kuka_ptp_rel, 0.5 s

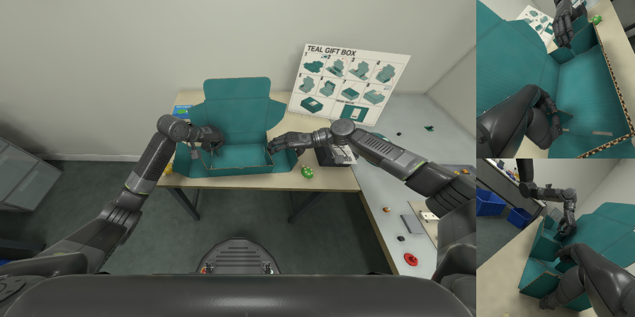R joints 57 53 -70 85 132 -55 -83, 466 -174 35, 4 40 -92, 8 91 40, 90, tips 15 -6 124, 21 98 126, 4 99 126, -13 99 121, -27 99 105. L joints 33 21 -27 102 47 -76 -25, 503 91 39, 15 -2 -99, -53 84 -9, 0, tips 17 -36 106, 19 -49 108, 6 -46 60, -10 -43 56, -22 -42 51. Torso joints 277. Base. Head 0 52. Camera 90 -1 556, 57 0 -82, 0 -100 0

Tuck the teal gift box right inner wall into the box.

R: PTP_REL {A1 10.84, A2 -1.04, A3 -8.43, A4 6.93, A5 -12.99, A6 2.53, A7 18.00}
R: GRIP(81.4)
R: SET_thumb({thumb_x 0.2, thumb_y 2.0, thumb_z 0.3})
L: PTP_REL {A1 -0.11, A2 0.07, A3 0.17, A4 0.13, A5 0.12, A6 0.08, A7 0.07}
L: GRIP(0.4)
